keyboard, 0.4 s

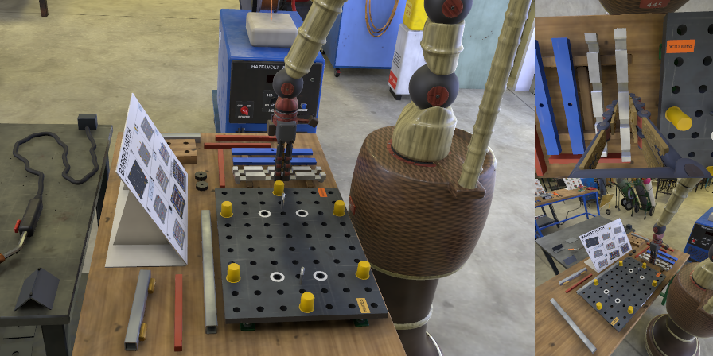R 103 880 1480, 1 100 0, 13 0 -99, 19. Base. Camera 933, 4 52 85, 100 -7 0

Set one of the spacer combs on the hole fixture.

> d8 r62 s34 q9 x19
